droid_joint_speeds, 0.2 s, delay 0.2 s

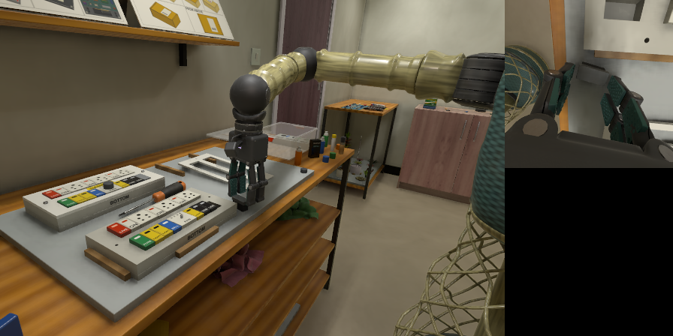R joints 94 57 79 114 89 82 27, 671 -257 836, -1 0 -100, 50 -87 0, 52. Torso joints 569. Base. Camera 841 389 1138, -26 -91 -34, -97 25 5

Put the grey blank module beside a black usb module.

[0.00, 0.00, 0.00, 0.00, 0.00, 0.00, 0.00, 0.72, 0.000, 0.000, 0.000, 0.00]
